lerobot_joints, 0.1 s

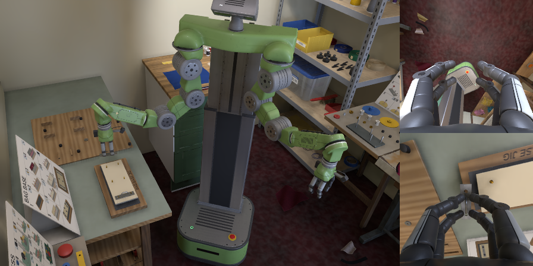R joints 53 -10 53 75 108 161 26, 322 -519 906, 0 -1 -100, 87 49 0, 6, tips 18 -10 147, 18 12 146, -18 12 147, -18 -13 147. L joints 48 -27 80 64 110 159 -150, 326 471 945, 0 0 -100, 85 -52 0, 40, tips 18 28 147, 18 -28 146, -18 -28 146, -18 28 146. Torso joints 727. Base. Camera 1499 196 2031, -78 -17 -60, -25 97 4
{"right_j1.pos": 53.0, "right_j2.pos": -9.7, "right_j3.pos": 52.7, "right_j4.pos": 74.6, "right_j5.pos": 108.4, "right_j6.pos": 160.9, "right_j7.pos": 26.4, "right_grip.pos": 5, "right_thumb_x.pos": 18.5, "right_thumb_y.pos": -9.9, "right_thumb_z.pos": 146.7, "right_index_x.pos": 18.4, "right_index_y.pos": 12.3, "right_index_z.pos": 146.0, "right_middle_x.pos": -18.4, "right_middle_y.pos": 11.5, "right_middle_z.pos": 147.2, "right_ring_x.pos": -18.4, "right_ring_y.pos": -13.2, "right_ring_z.pos": 146.6, "left_j1.pos": 48.3, "left_j2.pos": -27.4, "left_j3.pos": 80.1, "left_j4.pos": 64.3, "left_j5.pos": 110.4, "left_j6.pos": 159.2, "left_j7.pos": -149.6, "left_grip.pos": 31, "left_thumb_x.pos": 18.4, "left_thumb_y.pos": 27.6, "left_thumb_z.pos": 146.9, "left_index_x.pos": 18.4, "left_index_y.pos": -27.9, "left_index_z.pos": 146.1, "left_middle_x.pos": -18.4, "left_middle_y.pos": -27.9, "left_middle_z.pos": 146.1, "left_ring_x.pos": -18.4, "left_ring_y.pos": 27.9, "left_ring_z.pos": 146.1, "t1.pos": 726.6, "forward.pos": 0.0, "left.pos": 0.0, "turn_left.pos": 0.0}

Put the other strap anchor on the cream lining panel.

{"right_j1.pos": 49.1, "right_j2.pos": -10.6, "right_j3.pos": 54.2, "right_j4.pos": 73.9, "right_j5.pos": 108.7, "right_j6.pos": 160.6, "right_j7.pos": 23.1, "right_grip.pos": 0, "right_thumb_x.pos": 18.4, "right_thumb_y.pos": -4.8, "right_thumb_z.pos": 144.5, "right_index_x.pos": 18.4, "right_index_y.pos": 6.1, "right_index_z.pos": 143.7, "right_middle_x.pos": -18.4, "right_middle_y.pos": 2.6, "right_middle_z.pos": 143.7, "right_ring_x.pos": -18.4, "right_ring_y.pos": -5.2, "right_ring_z.pos": 143.7, "left_j1.pos": 48.4, "left_j2.pos": -27.5, "left_j3.pos": 80.1, "left_j4.pos": 64.3, "left_j5.pos": 110.4, "left_j6.pos": 159.2, "left_j7.pos": -149.7, "left_grip.pos": 32, "left_thumb_x.pos": 18.4, "left_thumb_y.pos": 27.6, "left_thumb_z.pos": 147.0, "left_index_x.pos": 18.4, "left_index_y.pos": -28.2, "left_index_z.pos": 146.2, "left_middle_x.pos": -18.4, "left_middle_y.pos": -28.2, "left_middle_z.pos": 146.2, "left_ring_x.pos": -18.4, "left_ring_y.pos": 28.3, "left_ring_z.pos": 146.2, "t1.pos": 726.6, "forward.pos": 0.0, "left.pos": 0.1, "turn_left.pos": 0.0}
